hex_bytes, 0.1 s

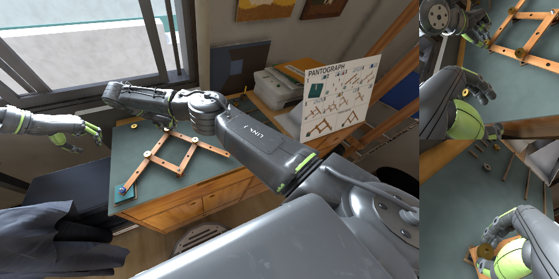R -184 441 421, 1 100 0, 93 -1 37, 19, tips 15 29 124, 23 62 125, 6 63 125, -10 43 56, -22 42 51. L -394 368 269, 0 100 0, -75 0 -66, 36, tips 14 -22 124, 23 -73 126, 6 -72 125, -10 -40 66, -21 -39 60. Base. Head -21 51. Camera 500, 0 78 63, 100 0 0

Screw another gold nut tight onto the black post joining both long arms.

8068007FE7FA80A7F8F777F27D280D80781480680181480C800800800800800800800800800800800800A0F800800800800800800800800800800800800800800800800800800800800
